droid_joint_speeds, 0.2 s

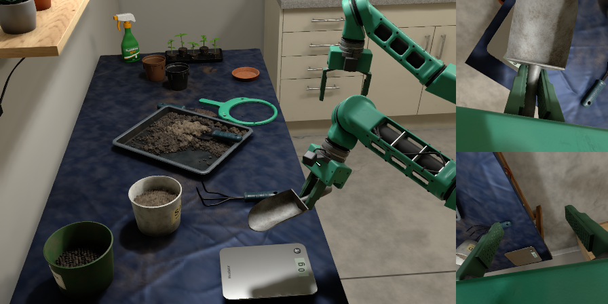R joints 30 -31 88 63 112 164 170, 378 -428 267, 7 7 -99, -100 2 -7, 104. L joints -42 2 51 50 114 115 29, 497 -61 163, 42 25 -87, 50 -87 -1, 17. Torso joints 346. Base. Camera 582 874 913, 8 -84 -54, -100 -8 -2

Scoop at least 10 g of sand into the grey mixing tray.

[-0.01, -0.01, -0.01, 0.02, 0.00, 0.00, 0.01, 0.00, 0.01, -0.02, 0.01, 0.01, 0.00, 0.00, -0.01, 1.00, 0.000, 0.168, -0.077, -0.50]
